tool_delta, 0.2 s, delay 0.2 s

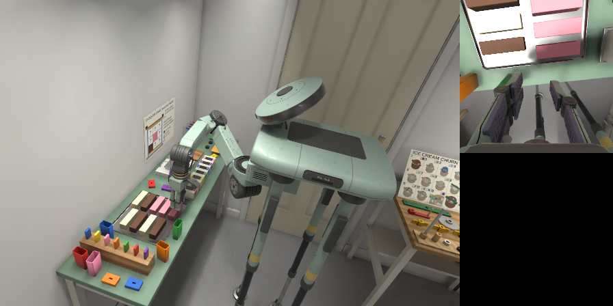R -104 807 852, 0 100 1, 38 -1 92, 41. Base. Camera 947, 8 53 85, 99 -14 0

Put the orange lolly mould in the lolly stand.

R475403504501500505497 B500500500
